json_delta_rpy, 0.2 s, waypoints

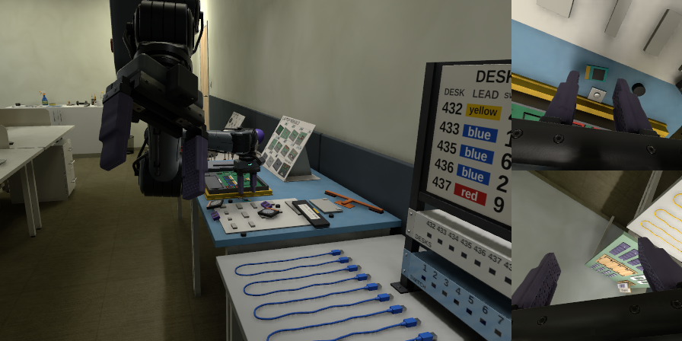R -14 -706 389, -10 -67 -74, 75 43 -49, 94. L 337 269 47, 0 0 -100, -98 -20 0, 42. Base. Camera -19 -1100 490, 27 93 -25, 96 -27 1

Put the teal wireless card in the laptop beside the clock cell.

{"right": {"position": {"x": -0.1, "y": -0.2, "z": 0.2}}, "left": {"position": {"x": -0.3, "y": 0.3, "z": -4.0}, "rotation": {"roll": 0.2, "pitch": -0.2, "yaw": -0.1}}, "base": {"forward": 0.0, "left": 0.1, "turn_left": 0.0}}
